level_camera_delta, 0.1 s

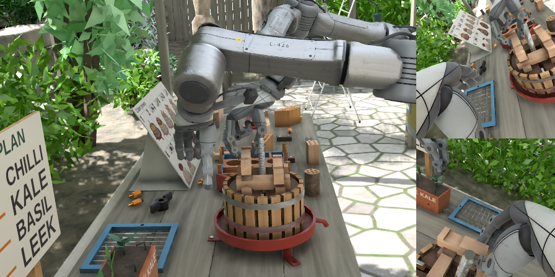R 63 386 1129, -3 96 -27, -100 0 10, 16, tips 16 36 133, 26 68 135, 7 68 134, -11 47 60. L -34 344 915, 0 100 1, 24 1 -97, 104, tips 7 26 126, 25 -128 124, 7 -129 125, -11 -129 121. Base. Camera 602, -2 29 96, 100 7 0

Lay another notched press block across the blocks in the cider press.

R500505499500501500486t505530487i497483494m499484493r500500500 L500500500t500502499i500499500m500500500 B500500500
